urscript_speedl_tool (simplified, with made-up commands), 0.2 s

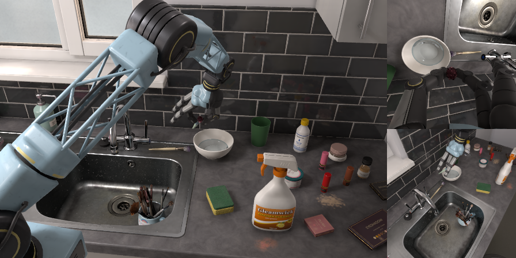R 18 732 1173, -22 94 26, -97 -24 2, 10, tips 0 -19 176, 30 97 176, 0 15 177, -30 97 176. Camera 1930, 0 55 83, 100 1 0

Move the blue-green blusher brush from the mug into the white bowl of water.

speedl(in_tool([-0.121, -0.163, 0.044, -0.10, -0.27, -0.10]), a=5)
rq_move(255)
set_thumb([0.000, 0.000, 0.000])
set_index([0.000, 0.000, 0.000])
set_middle([0.000, 0.000, 0.000])
set_ring([0.000, 0.000, 0.000])
